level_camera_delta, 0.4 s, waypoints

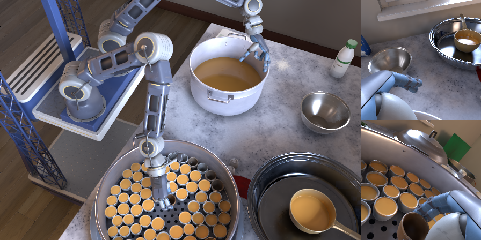R -46 1123 477, 28 95 -13, -7 -12 -99, 31, tips 13 16 104, 20 60 106, 5 58 105, -8 37 47. L 277 915 948, -39 77 -50, -92 -28 28, 81, tips 13 10 103, 20 -89 104, 6 -90 106, -9 -34 55. Camera 1973, 0 80 60, 100 1 0

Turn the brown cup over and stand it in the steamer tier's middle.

R501535501498499499485t501511498i499495499m501495499r500500500 L500500500t500500501i500500500m500500500r500500500
